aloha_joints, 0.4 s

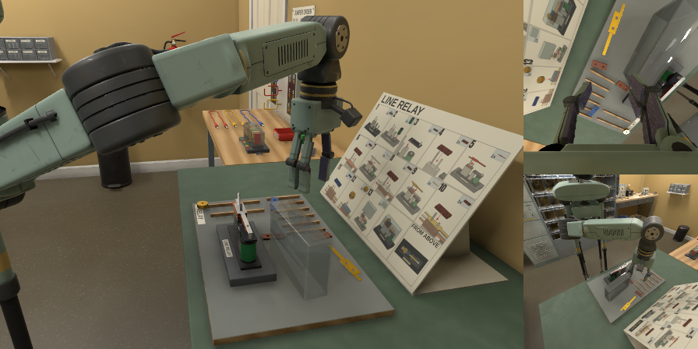R joints 28 115 -87 81 -66 97 99, 757 155 1003, -1 0 -100, -68 -73 1, 62. Torso joints 619. Base. Camera 696 -510 1266, -5 93 -37, 100 5 1
[0.480, 2.004, -1.510, 1.408, -1.144, 1.700, 1.722, 0.52, 0.619, 0.000, 0.000, 0.000]

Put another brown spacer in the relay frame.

[0.417, 1.913, -1.570, 1.367, -1.228, 1.636, 2.033, 0.52, 0.619, 0.000, 0.000, 0.000]
